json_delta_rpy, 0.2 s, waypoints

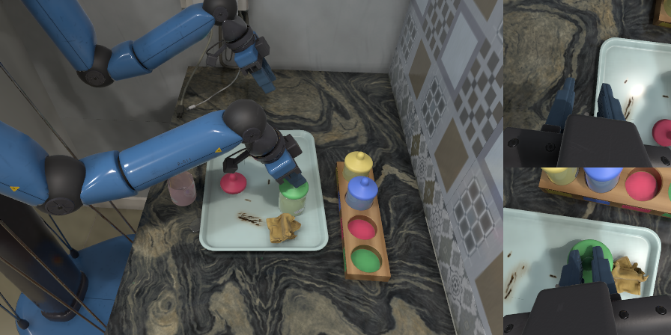R 637 23 113, 46 20 -86, 39 -92 -1, 16. L 565 300 151, 50 0 -87, 0 -100 0, 32. Base. Camera 588 -517 752, -6 66 -75, 100 8 -1

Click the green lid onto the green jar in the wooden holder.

{"right": {"position": {"x": -0.8, "y": 0.0, "z": -8.4}, "grip": 0.00}, "left": {"position": {"x": 0.0, "y": -0.1, "z": 0.0}}, "base": {"forward": 0.0, "left": 0.2, "turn_left": 0.0}}
